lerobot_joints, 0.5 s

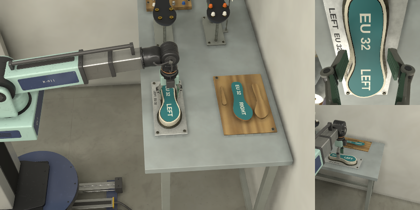R joints -2 96 87 87 0 -96 -91, 680 18 851, 0 0 -100, 100 5 0, 65. Torso joints 521. Base. Camera 589 -1201 2212, 2 65 -76, 100 -6 -2
{"j1.pos": -1.6, "j2.pos": 96.2, "j3.pos": 87.3, "j4.pos": 87.3, "j5.pos": 0.1, "j6.pos": -96.3, "j7.pos": -91.0, "grip.pos": 68, "t1.pos": 520.9, "forward.pos": 0.0, "left.pos": 0.0, "turn_left.pos": 0.0}

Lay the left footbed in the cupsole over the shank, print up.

{"j1.pos": -1.6, "j2.pos": 100.5, "j3.pos": 90.9, "j4.pos": 90.8, "j5.pos": 0.1, "j6.pos": -100.7, "j7.pos": -91.0, "grip.pos": 68, "t1.pos": 520.9, "forward.pos": -0.1, "left.pos": 0.0, "turn_left.pos": 0.0}
